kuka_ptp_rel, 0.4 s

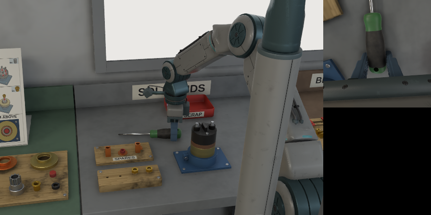R joints -7 47 19 84 -18 52 -54, 620 194 14, 0 0 -100, 100 -8 0, 33. Torso joints 496. Base. Camera -546 326 730, 88 -7 -47, -6 -100 3

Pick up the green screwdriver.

PTP_REL {A1 -3.13, A2 -2.24, A3 -2.01, A4 -2.92, A5 -2.66, A6 7.75, A7 0.82}
GRIP(0.0)
